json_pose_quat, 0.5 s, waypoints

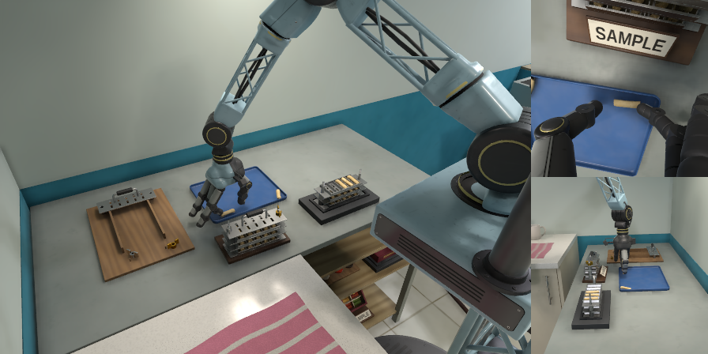R 657 295 859, 0 -8 -100, 0 100 -8, 58, tips 0 -41 175, 30 123 159, 0 40 178, -30 119 162. Base. Camera -162 745 1590, 67 -49 -56, -58 -82 1
{"arm": {"position": [0.657, 0.295, 0.859], "rotation": [0.000, 0.002, -0.999, 0.039], "gripper": 0.058, "thumb": [0.000, -0.041, 0.175], "index": [0.030, 0.123, 0.159], "middle": [0.000, 0.040, 0.178], "ring": [-0.030, 0.119, 0.162]}, "base": [0.000, 0.000, 0.000]}

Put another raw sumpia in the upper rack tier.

{"arm": {"position": [0.657, 0.302, 0.857], "rotation": [-0.001, -0.002, -1.000, 0.010], "gripper": 0.057, "index": [0.030, 0.125, 0.156], "middle": [0.000, 0.039, 0.178], "ring": [-0.030, 0.124, 0.156]}}
